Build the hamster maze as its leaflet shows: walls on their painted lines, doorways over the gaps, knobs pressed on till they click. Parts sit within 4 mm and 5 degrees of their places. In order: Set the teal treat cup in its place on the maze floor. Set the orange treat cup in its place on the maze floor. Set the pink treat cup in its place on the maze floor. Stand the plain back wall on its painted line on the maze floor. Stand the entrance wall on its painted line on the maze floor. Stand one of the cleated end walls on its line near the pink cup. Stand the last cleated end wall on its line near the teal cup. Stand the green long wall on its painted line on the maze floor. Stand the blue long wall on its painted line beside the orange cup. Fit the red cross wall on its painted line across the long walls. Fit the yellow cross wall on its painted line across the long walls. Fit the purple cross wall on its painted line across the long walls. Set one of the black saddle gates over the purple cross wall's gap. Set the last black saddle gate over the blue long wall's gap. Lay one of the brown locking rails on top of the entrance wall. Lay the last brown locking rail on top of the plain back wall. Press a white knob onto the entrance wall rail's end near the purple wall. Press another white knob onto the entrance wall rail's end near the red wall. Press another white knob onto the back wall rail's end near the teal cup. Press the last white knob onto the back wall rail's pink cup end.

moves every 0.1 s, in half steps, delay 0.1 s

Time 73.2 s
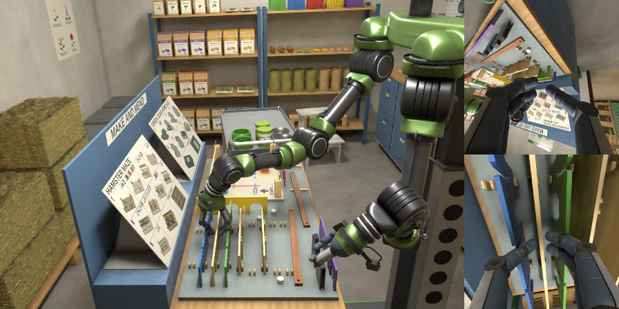C524 R481691518510599499599490497012t500485645i512514647m488514647e566633565 L547650432453573550433508426013t500515646i512486646m488485647e616665474

hold
Rt500504500i500496500m500496500
R500500503t500505500i500495500m500495500
Ri500495500m500495500
Rt500505500i500495500m500495500
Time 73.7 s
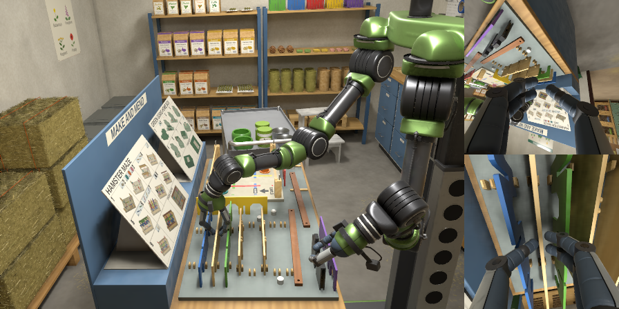C524 R481691518510599499599490497006t500488645i512511647m488511647e565633565 L547650432453573550433508426013t500515646i512486646m488485647e616665474

Rt500500501i500495500m500495500
Rt500506497i500495498m500495498
Rt500520489i500484492m500485492
Rt500532478i500476486m500476486
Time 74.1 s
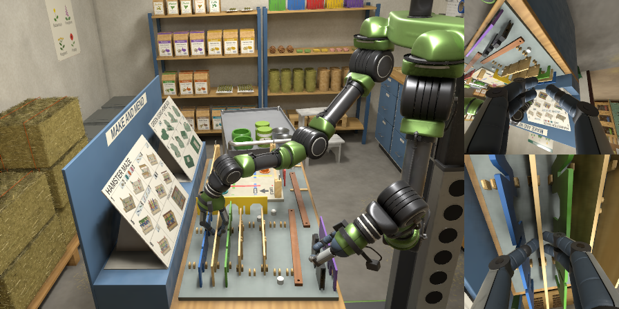C524 R481691518510599499599490497003t500489646i512509647m488508647e565633565 L547650432453573550433508426013t500515646i512486646m488485647e616665474

Rt500534476i500473484m500473484
R503490503i500473484m500473484
R503478503t500532478
R503458503
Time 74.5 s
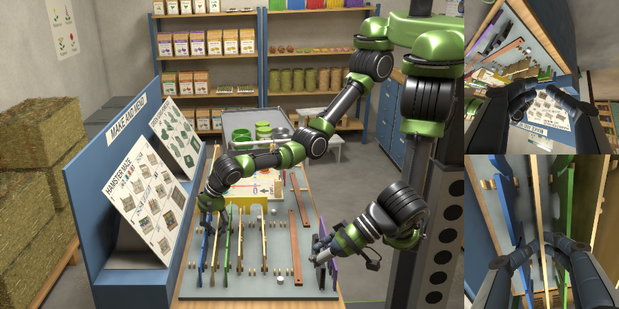C524 R481691518510599499599490497000t500492644i512508646m488508646e566633565 L547650432453573550433508426013t500515646i512486646m488485647e616665474

R503432503
R507408507
R512394516
R529392533
